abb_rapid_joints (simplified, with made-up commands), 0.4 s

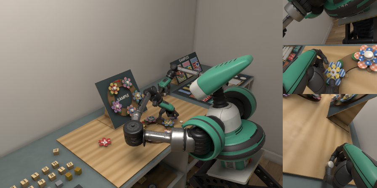R joints 111 45 -89 51 125 -80 -71, 669 -298 17, 0 0 -100, 26 97 0, 7, tips 18 31 106, 18 61 108, 7 44 71, -10 41 63, -22 40 57. L joints 106 34 -78 103 125 -84 -65, 416 5 48, -1 -1 -100, 71 70 -2, 29, tips 16 -17 107, 16 -76 107, 7 -44 73, -10 -41 65, -21 -39 59. Torso joints 110. Base. Camera -261 983 829, 60 -66 -45, -75 -67 -2
T_ROB_R: MoveAbsJ [110.8,45.1,-89.5,51.1,124.7,-79.8,-71.4], v10, fine, tool0;
T_ROB_R: g_MoveTo 6.5;
T_ROB_R: Set_thumb [17.5,30.9,106.3];
T_ROB_R: Set_index [17.8,61.3,108.4];
T_ROB_R: Set_middle [6.5,43.6,71.0];
T_ROB_R: Set_ring [-9.5,40.7,62.7];
T_ROB_R: Set_little [-21.7,39.9,56.8];
T_ROB_L: MoveAbsJ [105.9,34.0,-78.3,103.0,124.8,-84.4,-65.3], v10, fine, tool0;
T_ROB_L: g_MoveTo 28.6;
T_ROB_L: Set_thumb [15.8,-16.6,106.7];
T_ROB_L: Set_index [16.5,-76.5,107.4];
T_ROB_L: Set_middle [6.6,-43.9,73.1];
T_ROB_L: Set_ring [-9.5,-40.8,65.0];
T_ROB_L: Set_little [-21.1,-39.5,58.7];
Set_torso [110.0];
Set_base [0.0,0.0,0.0];

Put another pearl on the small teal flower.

T_ROB_R: MoveAbsJ [114.2,47.1,-88.2,60.6,123.0,-79.3,-62.5], v150, fine, tool0;
T_ROB_R: g_MoveTo 4.9;
T_ROB_R: Set_thumb [17.5,31.5,106.2];
T_ROB_R: Set_index [18.0,59.4,107.7];
T_ROB_R: Set_middle [6.5,43.5,70.5];
T_ROB_R: Set_ring [-9.5,41.0,62.4];
T_ROB_R: Set_little [-21.5,39.9,56.6];
T_ROB_L: MoveAbsJ [108.9,44.4,-74.5,107.0,127.4,-84.8,-57.5], v200, fine, tool0;
T_ROB_L: g_MoveTo 28.2;
T_ROB_L: Set_thumb [15.3,-16.2,106.5];
T_ROB_L: Set_index [16.5,-76.6,107.4];
T_ROB_L: Set_middle [6.6,-43.9,73.0];
T_ROB_L: Set_ring [-9.5,-40.0,65.8];
T_ROB_L: Set_little [-21.1,-39.5,59.5];
Set_base [-0.2,0.0,0.0];
